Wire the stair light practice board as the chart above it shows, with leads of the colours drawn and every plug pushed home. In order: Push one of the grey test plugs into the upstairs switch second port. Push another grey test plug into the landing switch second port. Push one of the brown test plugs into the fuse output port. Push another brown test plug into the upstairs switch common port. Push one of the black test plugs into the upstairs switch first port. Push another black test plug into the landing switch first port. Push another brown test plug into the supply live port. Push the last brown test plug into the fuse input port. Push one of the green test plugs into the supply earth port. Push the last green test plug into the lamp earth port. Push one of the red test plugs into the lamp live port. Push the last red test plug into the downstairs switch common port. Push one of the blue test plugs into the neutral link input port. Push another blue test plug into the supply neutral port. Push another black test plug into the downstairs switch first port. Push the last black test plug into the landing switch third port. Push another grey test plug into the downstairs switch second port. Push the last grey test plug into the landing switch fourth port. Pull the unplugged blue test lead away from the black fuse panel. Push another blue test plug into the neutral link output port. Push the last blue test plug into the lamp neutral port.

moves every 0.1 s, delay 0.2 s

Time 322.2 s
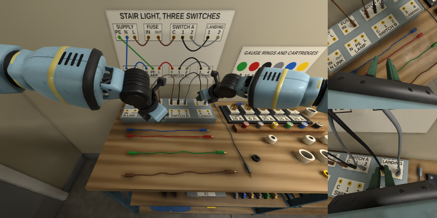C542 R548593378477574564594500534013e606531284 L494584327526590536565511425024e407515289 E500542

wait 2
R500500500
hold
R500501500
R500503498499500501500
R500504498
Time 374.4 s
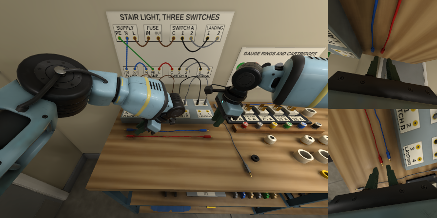C542 R555589328489599502504499600024e617526274 L468603328427568501500500400024e447528297 E500542

L500500500
R500500500500500499500
hold
hold
L496504500499500500496
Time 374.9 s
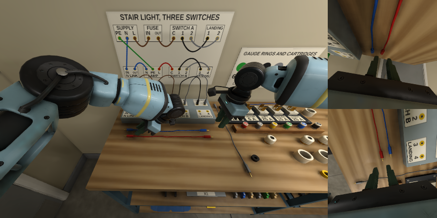C542 R558589327491600500500500600024e618526274 L468603328427568501499501400024e447528297 E500542

L490509500
L484514500500501500500
L481517501
L481518501
L484515500
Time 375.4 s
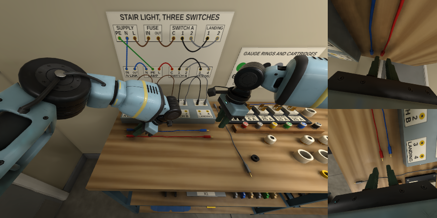C542 R558589327491600500500500600024e618526274 L463608328427568501499500400020e443530298 E500542

L489510500e495503501
L494506500e499500500
L497503500
hold
hold
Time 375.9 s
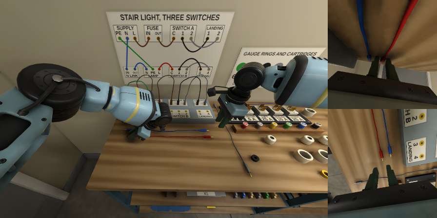C542 R558590327491600500500500600024e618526274 L457614328427568501499500400020e440532298 E500542

L499501500500500500480
hold
hold
hold
hold
